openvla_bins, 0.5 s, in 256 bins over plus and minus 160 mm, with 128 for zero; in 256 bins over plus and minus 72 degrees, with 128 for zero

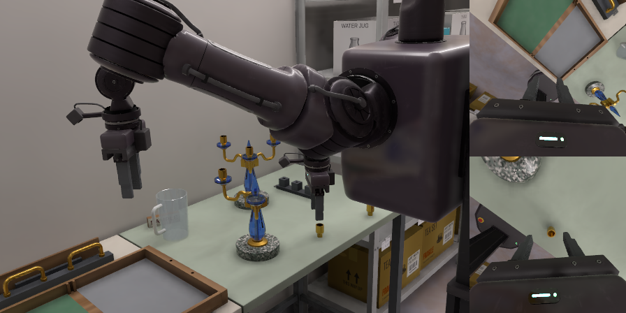R 225 147 1318, 6 95 31, -1 -31 95, 62. L -197 59 921, 6 95 31, 15 -31 94, 35. Base. Camera 638, -6 -95 -30

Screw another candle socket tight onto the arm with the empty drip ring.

136 134 136 128 127 128 144 128 128 128 128 128 128 82 128 128 128
